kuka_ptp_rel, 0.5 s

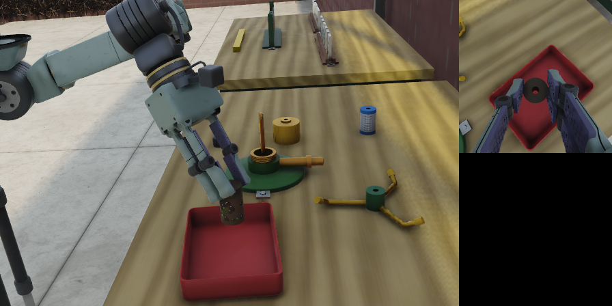R joints 15 106 79 94 100 78 -50, 518 -583 118, 27 -49 -83, -88 -48 -1, 31. Torso joints 548. Base. Camera 339 -1166 431, 28 87 -41, 94 -34 -8

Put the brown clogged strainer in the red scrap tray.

PTP_REL {A1 0.12, A2 -3.43, A3 3.44, A4 2.06, A5 3.39, A6 -3.79, A7 -0.40}
GRIP(22.4)
